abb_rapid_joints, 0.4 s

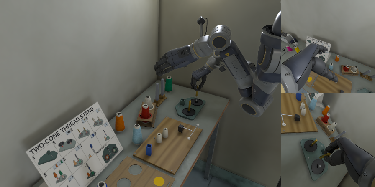R joints 28 12 2 79 36 -77 -75, 464 -297 132, 4 -1 -100, 77 64 2, 3, tips 15 36 124, 24 54 126, 6 53 126, -10 43 56, -22 42 51. L joints -70 34 55 133 -36 -92 39, 452 119 452, 44 -41 -80, -73 -69 -4, 96, tips 15 12 123, 21 -106 124, 4 -106 125, -13 -107 122, -28 -104 102. Torso joints 781. Base. Camera 78 919 865, 47 -71 -53, -84 -54 -2
T_ROB_R: MoveAbsJ [27.8,12.0,2.3,79.0,35.7,-77.2,-74.5], vmax, fine, tool0;
T_ROB_R: g_MoveTo 2.6;
T_ROB_R: Set_thumb [14.9,36.1,124.3];
T_ROB_R: Set_index [24.1,54.2,125.7];
T_ROB_R: Set_middle [5.9,53.3,125.9];
T_ROB_R: Set_ring [-10.3,43.0,55.7];
T_ROB_R: Set_little [-21.9,41.9,50.7];
T_ROB_L: MoveAbsJ [-69.7,34.3,54.6,133.0,-36.3,-92.2,39.0], vmax, fine, tool0;
T_ROB_L: g_MoveTo 96.0;
T_ROB_L: Set_thumb [15.0,12.0,123.1];
T_ROB_L: Set_index [21.1,-105.6,124.2];
T_ROB_L: Set_middle [4.0,-106.2,125.3];
T_ROB_L: Set_ring [-12.6,-106.9,121.5];
T_ROB_L: Set_little [-28.2,-104.4,102.2];
Set_torso [781.1];
Set_base [0.0,0.0,0.0];

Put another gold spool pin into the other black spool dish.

T_ROB_R: MoveAbsJ [32.2,19.3,3.9,63.5,37.4,-77.0,-88.4], vmax, fine, tool0;
T_ROB_R: g_MoveTo 0.0;
T_ROB_R: Set_thumb [15.3,48.1,120.3];
T_ROB_R: Set_index [22.5,48.0,123.5];
T_ROB_R: Set_middle [5.8,47.2,122.8];
T_ROB_R: Set_ring [-10.6,43.3,55.4];
T_ROB_R: Set_little [-21.5,41.9,50.7];
T_ROB_L: MoveAbsJ [-69.7,34.2,54.7,133.1,-36.3,-92.3,39.0], vmax, fine, tool0;
Set_base [0.0,-0.1,0.0];
